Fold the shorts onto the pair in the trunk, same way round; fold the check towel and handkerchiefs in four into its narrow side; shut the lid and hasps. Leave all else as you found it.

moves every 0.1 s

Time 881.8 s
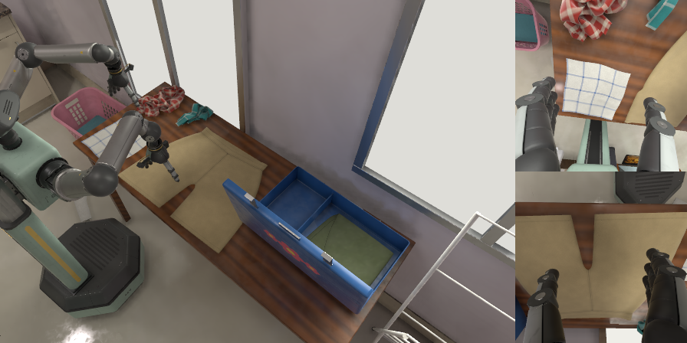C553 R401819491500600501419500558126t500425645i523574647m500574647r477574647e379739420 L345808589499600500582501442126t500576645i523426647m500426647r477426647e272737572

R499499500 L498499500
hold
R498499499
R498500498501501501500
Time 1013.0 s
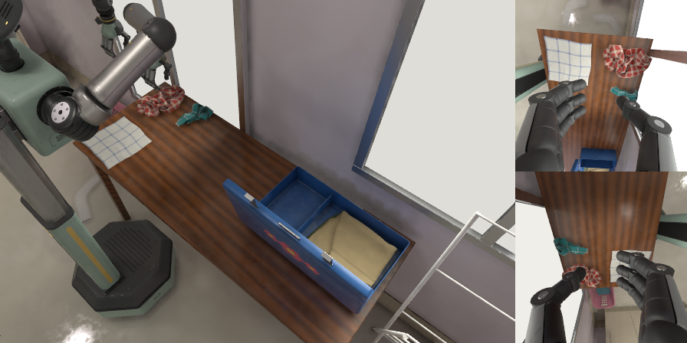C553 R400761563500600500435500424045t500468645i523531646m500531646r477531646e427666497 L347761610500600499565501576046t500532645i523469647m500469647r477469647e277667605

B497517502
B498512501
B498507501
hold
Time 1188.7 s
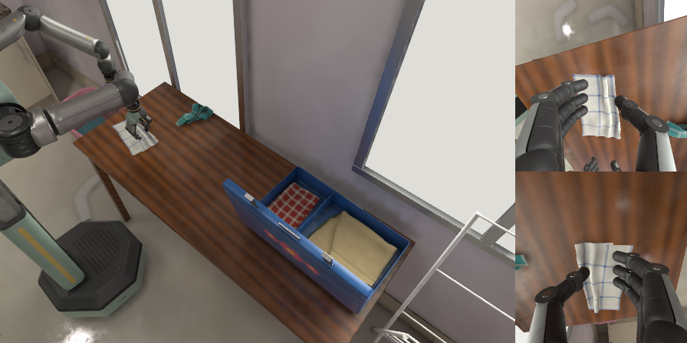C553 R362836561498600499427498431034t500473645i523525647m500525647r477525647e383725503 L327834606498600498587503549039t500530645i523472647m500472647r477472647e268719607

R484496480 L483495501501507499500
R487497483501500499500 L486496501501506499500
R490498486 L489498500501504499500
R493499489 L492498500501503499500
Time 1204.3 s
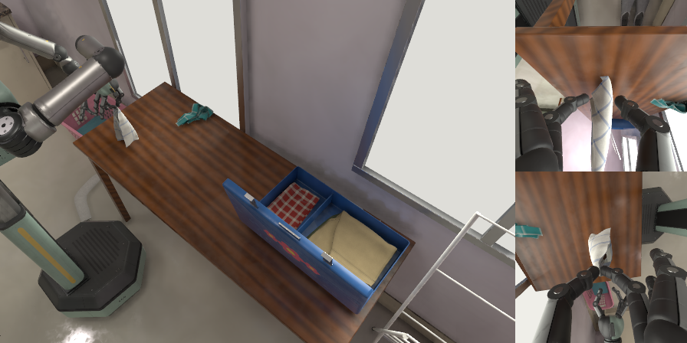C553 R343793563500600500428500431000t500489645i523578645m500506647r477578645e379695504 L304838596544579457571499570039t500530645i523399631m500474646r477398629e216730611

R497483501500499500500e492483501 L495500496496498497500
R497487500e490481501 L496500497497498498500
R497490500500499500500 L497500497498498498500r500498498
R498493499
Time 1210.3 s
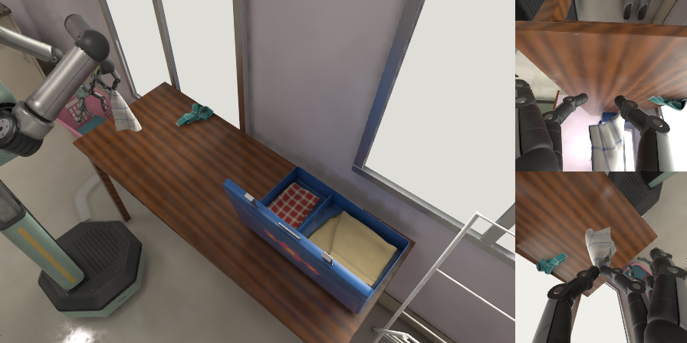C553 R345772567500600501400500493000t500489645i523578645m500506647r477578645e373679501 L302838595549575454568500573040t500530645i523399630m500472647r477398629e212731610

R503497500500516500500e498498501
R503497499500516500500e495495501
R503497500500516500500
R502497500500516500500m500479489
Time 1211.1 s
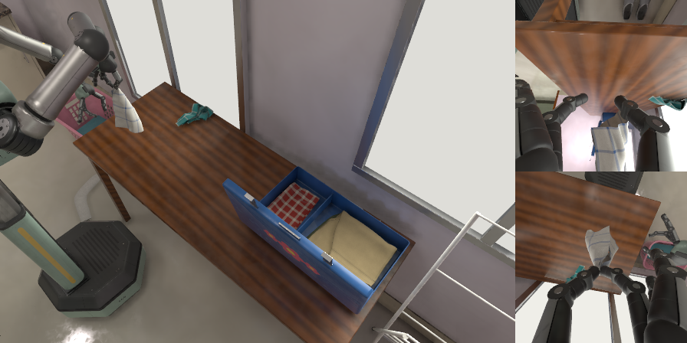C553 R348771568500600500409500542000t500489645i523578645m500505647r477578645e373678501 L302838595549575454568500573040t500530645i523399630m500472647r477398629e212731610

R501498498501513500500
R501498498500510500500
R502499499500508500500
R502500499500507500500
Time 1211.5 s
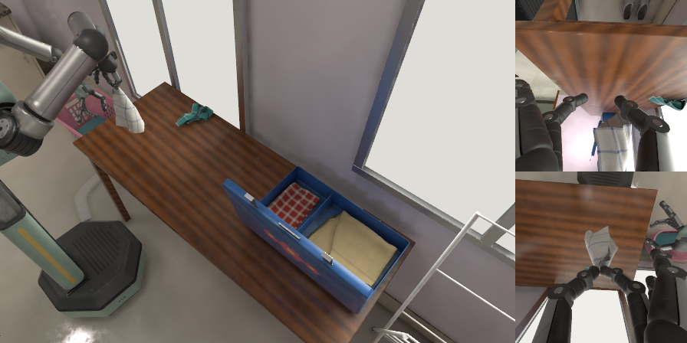C553 R348770568500600500416500554000t500489645i523578645m500505647r477578645e373677501 L302838595549575454568500573040t500530645i523399630m500472647r477398629e212731610

R501500499500505500500
hold
hold
hold
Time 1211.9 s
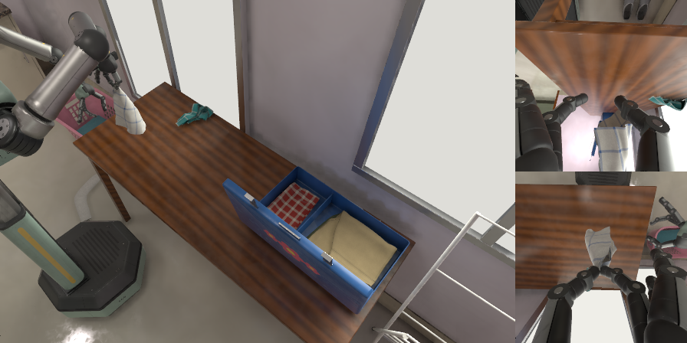C553 R348771569500600500419500558000t500489645i523578645m500505647r477578645e373678501 L302838595549575454568500573040t500530645i523399630m500472647r477398629e212731610

hold
R500499498
hold
hold
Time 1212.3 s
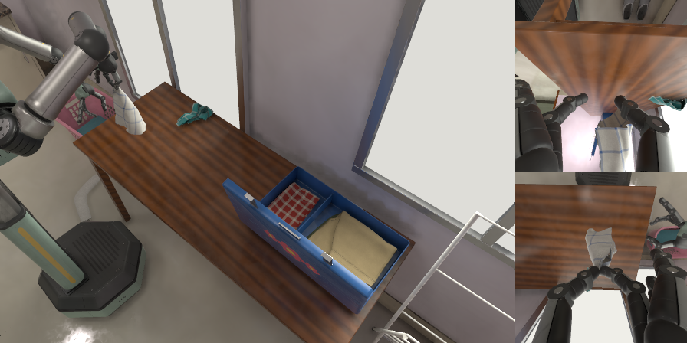C553 R348771569500600500418500558000t500489645i523578645m500505647r477578645e373678501 L302838595549575454568500573040t500530645i523399630m500472647r477398629e212731610

hold
hold
hold
hold
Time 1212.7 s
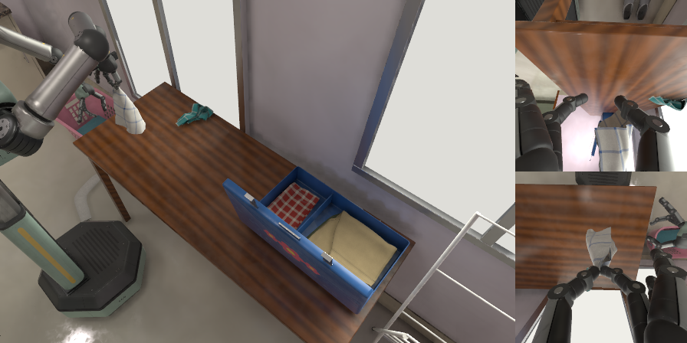C553 R348770569500600500418500558000t500489645i523578645m500505647r477578645e373678501 L302838595549575454568500573040t500530645i523399630m500472647r477398629e212731610

hold
hold
hold
hold
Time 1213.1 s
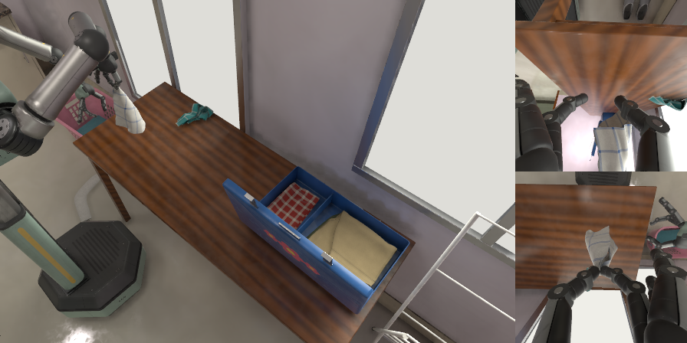C553 R348771569500600500418500558000t500489645i523578645m500505647r477578645e373678501 L302838595549575454568500573040t500530645i523399630m500472647r477398629e212731610

hold
hold
hold
hold
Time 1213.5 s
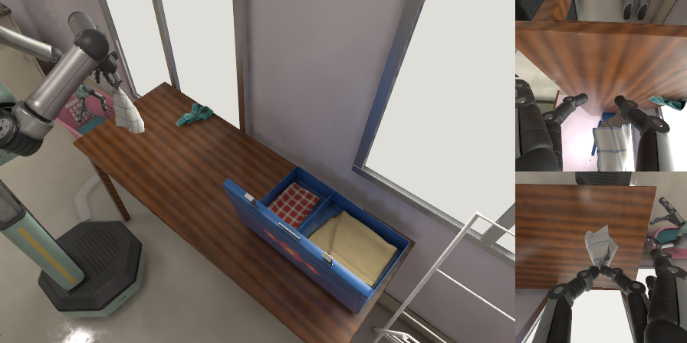C553 R348771569500600500418500558000t500489645i523578645m500505647r477578645e373678501 L302838595549575454568500573040t500530645i523399630m500472647r477398629e212731610

hold
hold
R500499498500502500500 L501498498500499500500t500499500m500502500
R500499498500504500500 L502498497500498500500t500495500m500505500
R500499498500505500500 L503497496499497499500m500505500
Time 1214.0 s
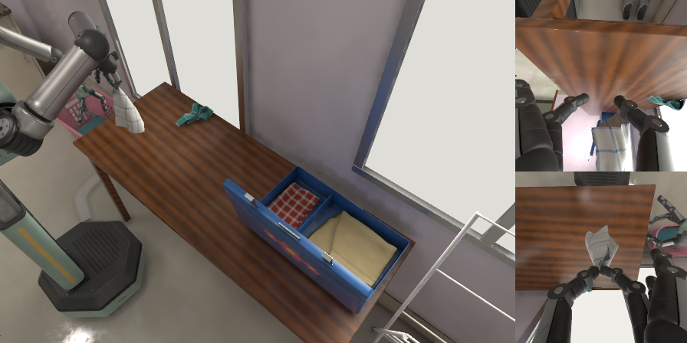C553 R348770568500600500421500561000t500489645i523578645m500505647r477578645e373678501 L303838595550574455567500574035t500528645i523399630m500475647r477398629e212731610

R500499498500506500500 L504496495499495499500t500495500m500505500
R500499498501508500500 L505495494500494499500t500499500i500499499
R500499498501511500500 L507495493500493499500t500494498i500501500m500510497r500502502
R500500498500513500500e496497502 L508494492500492498500t500498500i500499499m500501500r500499500
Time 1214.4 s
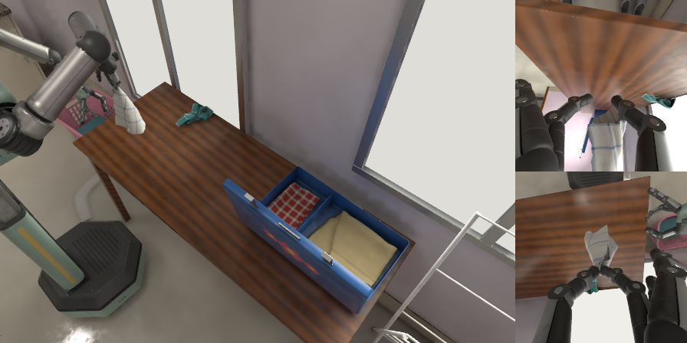C553 R348770568500600501430499572000t500489645i523578645m500505647r477578645e374679501 L306836593555573460559500580024t500523644i523401632m500482646r477398630e209732609

R500500498500514500500e493493502 L510493492500491498500t500495499i500499499m500507498r500501501
R500499498500514500500 L509493491499490498500t500500501m500496501r500500499
R500499498500514500500 L509493491499490498500i500496496
R500499498500514500500 L510493492500490498500r500497497
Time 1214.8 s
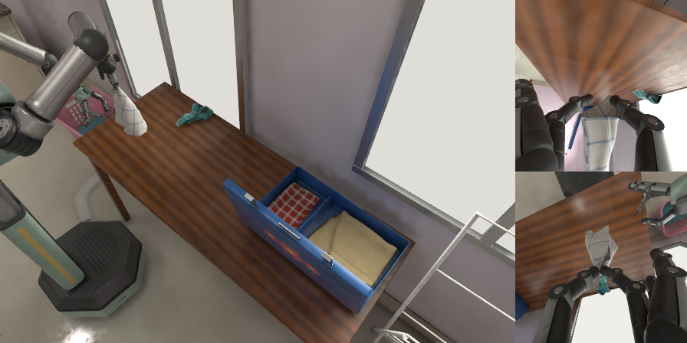C553 R348770568500600500448500585000t500489645i523578645m500505647r477578645e373677501 L310833590562571468547499588024t500522645i523401632m500480646r477401633e206733608

R500499498500514500500 L510493491500490499500r500498498
R500499499500514500500 L509493491499491499500i500498498
R500499499500515499500e496497502 L509493491499491498500
R500500498500515499500e494493500 L510493491500490498500
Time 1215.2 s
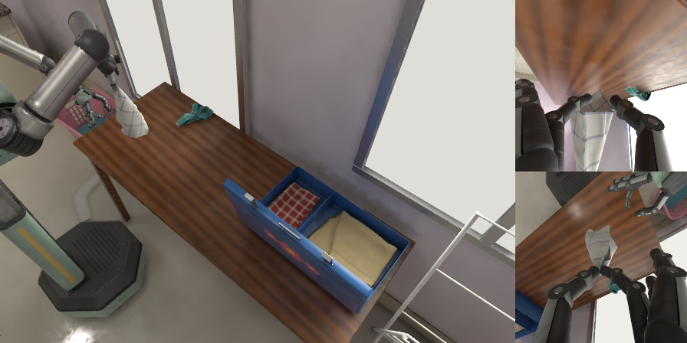C553 R348771569500600500465500594000t500489645i523578645m500505647r477578645e373678501 L314831587567570475535499594026t500523645i523402633m500479646r477402633e205734607

R500499498501514500500 L509493491500490498500r500498498
R500499498501514500500 L509493491499490498500i500497498r500495496
R501499498500514500500 L510492491499490498500
R500500498500514500500 L511493491500491498500i500496496
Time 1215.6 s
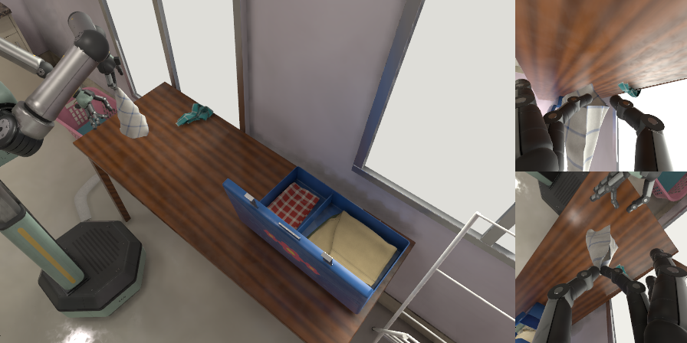C553 R348770568500600500489500599000t500489645i523578645m500505647r477578645e373678501 L319828583572568487519499598026t500523645i523400632m500479646r477400632e205736607

R499499498500514500500e499501502 L510494491500491498500i500497497
R500499498500514500500e497496501 L510493491499490498500r500498498
R500499498500514500500e495494501 L509493491499490498500
R499499498500513500500 L508494492500492499500i500499499
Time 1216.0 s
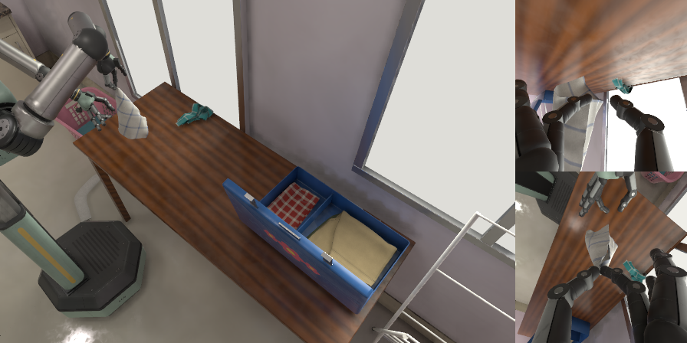C553 R348770568500600500508500600000t500489645i523578645m500505647r477578645e372677501 L323826581575566496506500600026t500523645i523398630m500479646r477399631e207739607

R500499498500511500500 L508495492500493499500r500497498
R501499499501509500500 L507495493500494499500
R501500499501508500500 L505496495500495499500r500498498e508502502
R500500498500506500500 L504497496500496499500
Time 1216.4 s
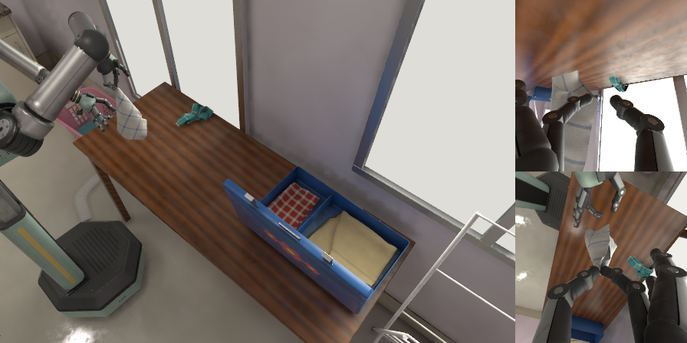C553 R348771569500600500523500597000t500489645i523578645m500505647r477578645e373678501 L326824578576565502497500600026t500523645i523398629m500479646r477398629e210741607

R499499498500504500500 L503498496500497499500
L501498497
hold
hold
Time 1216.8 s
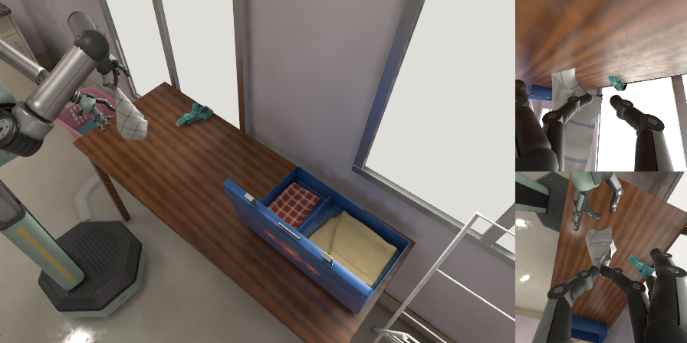C553 R348770568500600500527500596000t500489645i523578645m500505647r477578645e373678501 L327823578577564504494500600026t500523645i523397629m500479646r477397629e211742607

hold
hold
hold
hold
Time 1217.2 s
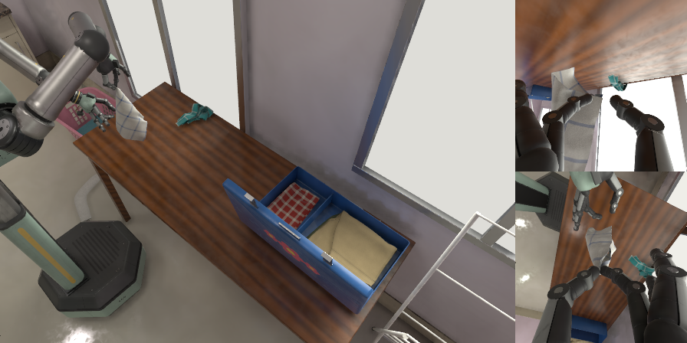C553 R348771568500600500527500596000t500489645i523578645m500505647r477578645e373678501 L327823578577564504494500600026t500523645i523397629m500479646r477397629e211742607

hold
hold
hold
hold
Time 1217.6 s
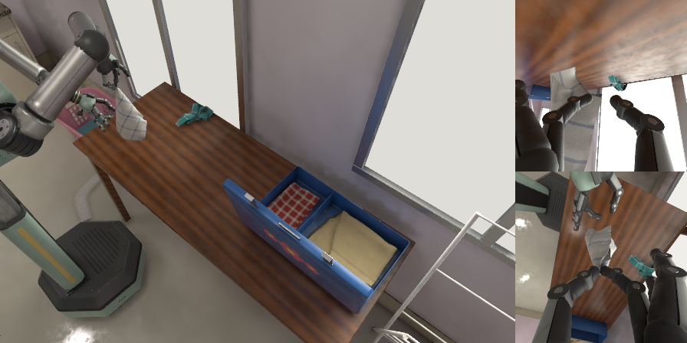C553 R348771568500600500527500596000t500489645i523578645m500505647r477578645e373678501 L327823578577564504494500600026t500523645i523397629m500479646r477397629e211742607

hold
hold
hold
hold
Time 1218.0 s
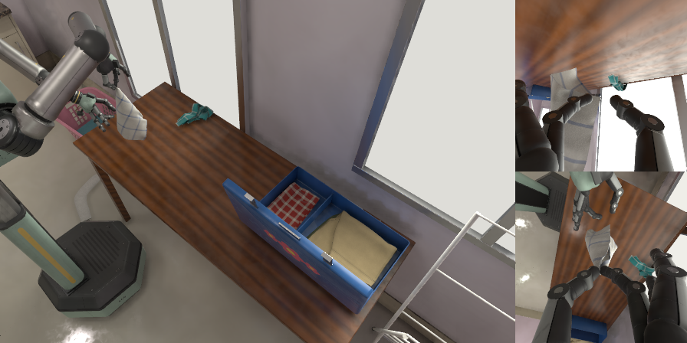C553 R348771568500600500527500596000t500489645i523578645m500505647r477578645e373678501 L327823578577564504494500600026t500523645i523397629m500479646r477397629e211742607

hold
hold
hold
hold
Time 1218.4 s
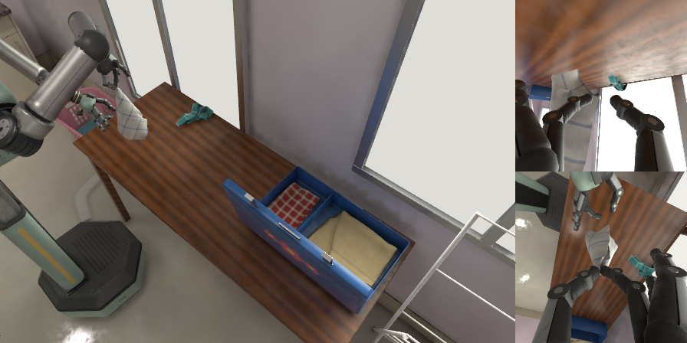C553 R348771568500600500527500596000t500489645i523578645m500505647r477578645e373678501 L327823578577564504494500600026t500523645i523397629m500479646r477397629e211742607

hold
hold
hold
hold
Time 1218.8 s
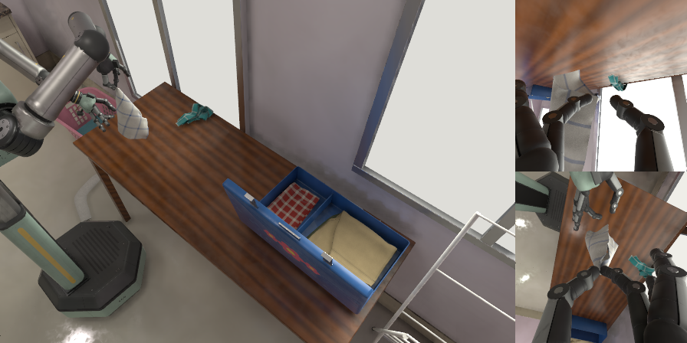C553 R348771568500600500527500596000t500489645i523578645m500505647r477578645e373678501 L327823578577564504494500600026t500523645i523397629m500479646r477397629e211742607

hold
hold
L501499499
L502499500
L503499500
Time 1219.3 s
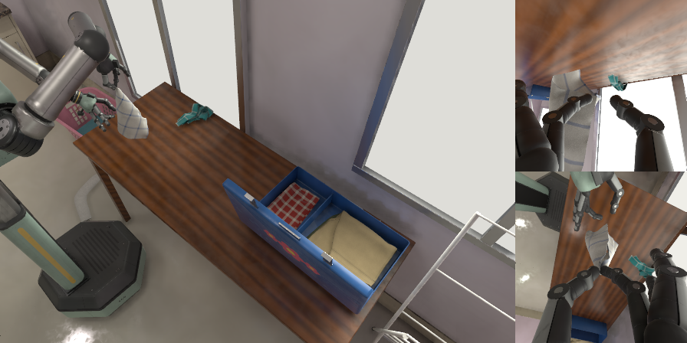C553 R348770568500600500527500596000t500489645i523578645m500505647r477578645e373678501 L328823578577564504494500600026t500523645i523397629m500479646r477397629e211742607

L504499500
L506499501
L507499501
L508499500
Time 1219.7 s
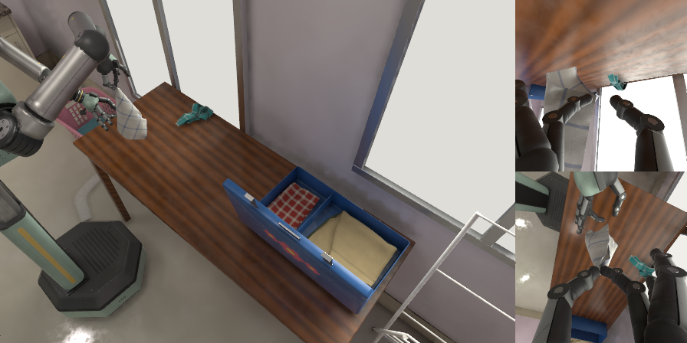C553 R348771568500600500527500596000t500489645i523578645m500505647r477578645e373678501 L330823579577564504494500600026t500523645i523397629m500479646r477397629e213742608

L509499501
L509500501
L509499501
L510499500
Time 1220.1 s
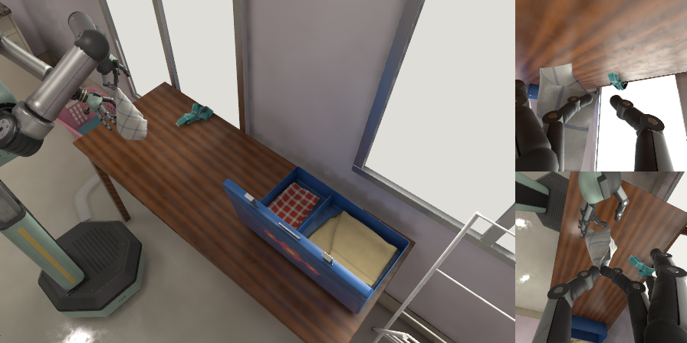C553 R348771568500600500527500596000t500489645i523578645m500505647r477578645e373678501 L334823580577564504494500600026t500523645i523397629m500479646r477397629e216743609

L510499500
L510499500
L510499499
L508499499
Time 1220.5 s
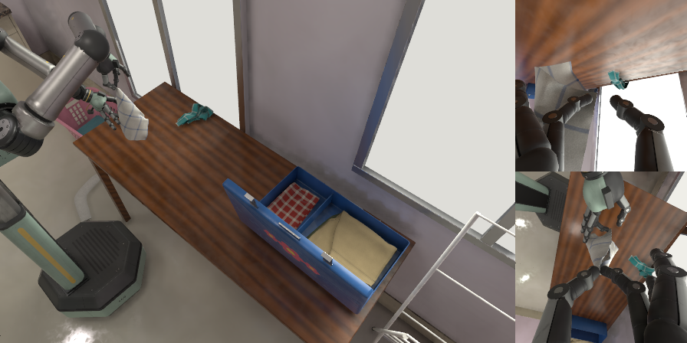C553 R348771568500600500527500596000t500489645i523578645m500505647r477578645e373678501 L338823581577564504494500600026t500523645i523397629m500479646r477397629e220743609

L507499499
L506499498
L505499498
L504499498
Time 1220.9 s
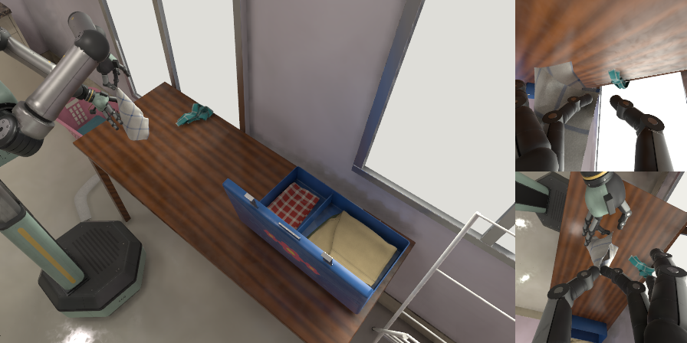C553 R348771568500600500527500596000t500489645i523578645m500505647r477578645e373678501 L341823581577564504494500600026t500523645i523397629m500479646r477397629e223744609

L503499498
hold
hold
L500499499
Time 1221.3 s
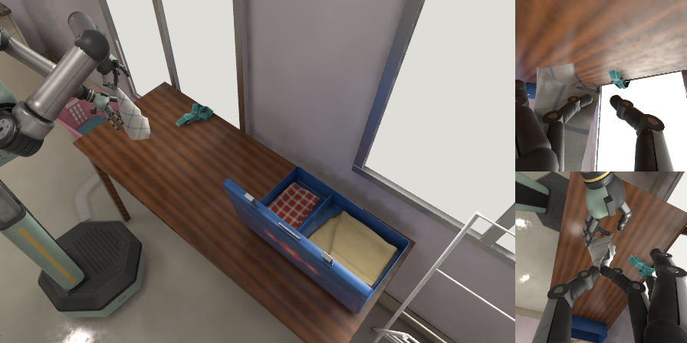C553 R348771568500600500527500596000t500489645i523578645m500505647r477578645e373678501 L342823580577564504494500600026t500523645i523397629m500479646r477397629e224744609

hold
hold
hold
hold
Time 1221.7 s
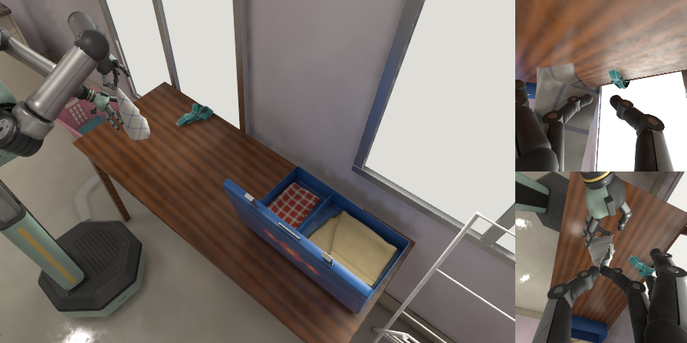C553 R348771568500600500527500596000t500489645i523578645m500505647r477578645e373678501 L342823581577564504494500600026t500523645i523397629m500479646r477397629e224744609

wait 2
R500499498500499500500 L498499498t500497500m500502500
R500499498500497500500 L496499498t500498499
R500499498500495500500 L493499499t500493498i500503503m500510497r500504503
R500499498500494500500 L491499499t500499500i500499500m500502500r500501500
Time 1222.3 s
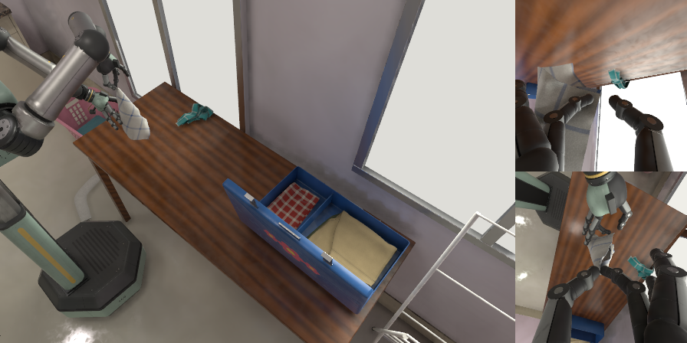C553 R348770568500600500522500597000t500489645i523578645m500505647r477578645e373678501 L340823580577564504494500600021t500520644i523398629m500482646r477398629e222744609

R500499499500493500500 L489499498t500497499i500501501m500504499r500501501
R500500499500491500500 L488499498t500492498i500504503m500510497r500503503
R500500498500489500500e497496501 L487500498t500501501i500499499m500498501r500498499
R500499498500488500500 L487500496
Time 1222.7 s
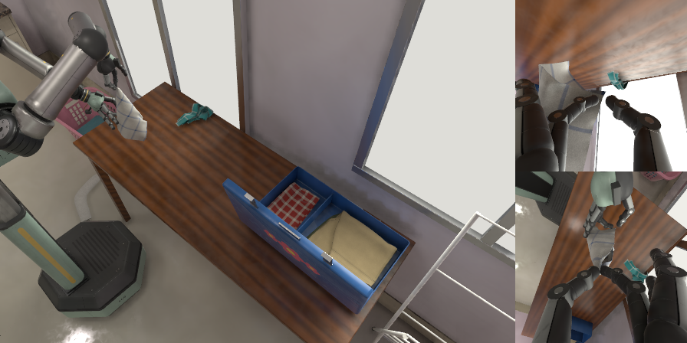C553 R348771569500600500509500600000t500489645i523578645m500505647r477578645e372677501 L335823580577564504494500600008t500515643i523403634m500489644r477400631e217743608

R500499498500488500500 L487500495500503500500i500493494
R500499498500487500500 L488500495500505500500i500496496
R500499498500487500500 L489500495500505500500i500498498
R500499498500488501500 L489501495501505500500
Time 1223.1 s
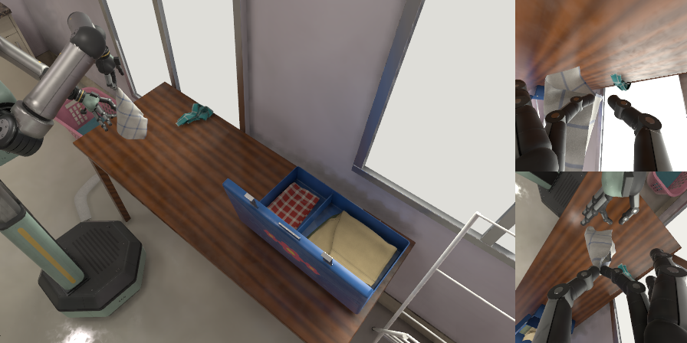C553 R348770569500600500489500599000t500489645i523578645m500505647r477578645e371675501 L330823579577564500500501600019t500519645i523398629m500483646r477397629e212742608

R500499498500488501500 L490501494501506500500
R501499498500487500500 L491501494500506500500
R500500498500487500500 L491502494500506500500
R499500498501488500500e496496500 L491503494500506500500
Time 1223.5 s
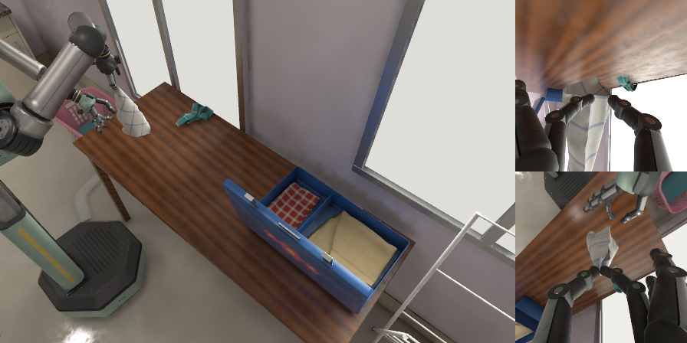C553 R348771568500600500470500595000t500489645i523578645m500505647r477578645e371674501 L326824576577564493509500600019t500519645i523397629m500483646r477397629e209740607

R500499498501489500500 L492503494500505501500e499496501
R500498498500490500500 L494502494500504500500e501496501
R500499498500492500500 L497501495500504500500e500499500
R500500499500494500500 L497501495500503500500
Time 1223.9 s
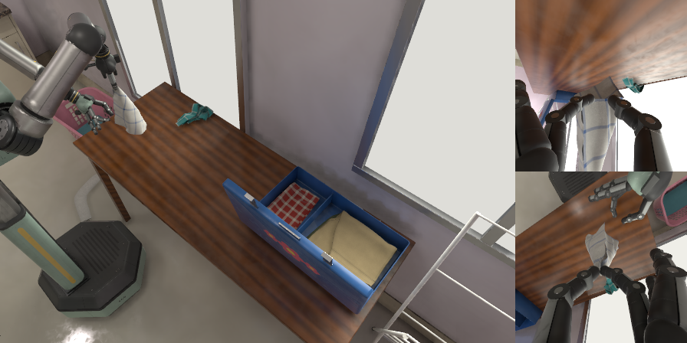C553 R348770568500600500456500590000t500489645i523578645m500505647r477578645e370672500 L323826574576564488516500599019t500519645i523397629m500483646r477397629e207739607

R500500499500495500500 L498501496501502500500
R500499498500496500500 L498500496
L499500497500501500500
hold
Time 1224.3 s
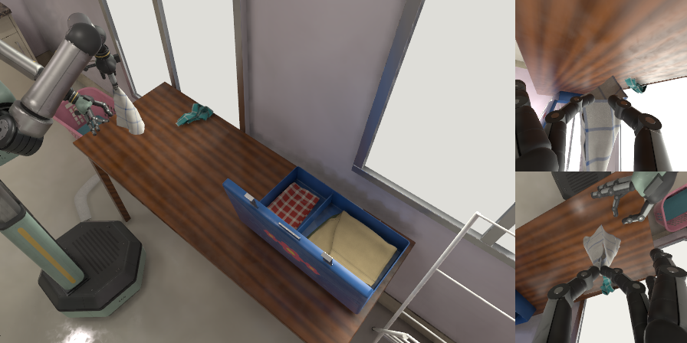C553 R348771568500600500451500587000t500489645i523578645m500505647r477578645e369672500 L322826573575564486518500598019t500519645i523397629m500483646r477397629e207739607

hold
L500499499
R500499499
hold
